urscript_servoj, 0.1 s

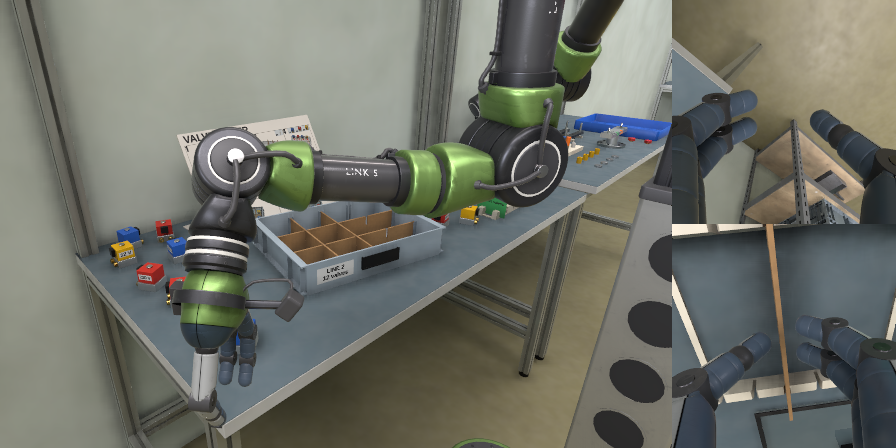R joints 36 24 55 -32 -61 -114, 500 -570 78, 0 10 -100, 0 100 10, 18, tips 0 -18 146, 12 17 147, -12 16 146. L joints 65 -9 108 -36 -81 -115, 172 566 152, 0 0 -100, -64 76 0, 40, tips 0 29 145, 12 -28 146, -12 -28 146. Torso joints 816. Base. Camera -169 730 512, 66 -63 -41, -69 -72 1
servoj([0.6229, 0.4209, 0.9537, -0.5515, -1.0676, -1.9973]) # right
rq_move(218) # right
set_thumb([0.000, -0.018, 0.146]) # right
set_index([0.012, 0.017, 0.147]) # right
set_middle([-0.012, 0.016, 0.146]) # right
servoj([1.1343, -0.1623, 1.8812, -0.6307, -1.4136, -2.0005]) # left
rq_move(175) # left
set_thumb([0.000, 0.029, 0.145]) # left
set_index([0.012, -0.028, 0.146]) # left
set_middle([-0.012, -0.028, 0.146]) # left
set_torso([0.816])
set_base([0.000, 0.000, 0.0000])

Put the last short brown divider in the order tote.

servoj([0.6219, 0.4567, 0.8208, -0.5848, -0.9841, -1.9341]) # right
set_index([0.012, 0.016, 0.147]) # right
set_middle([-0.012, 0.017, 0.146]) # right
set_index([0.012, -0.028, 0.147]) # left
set_middle([-0.012, -0.028, 0.147]) # left
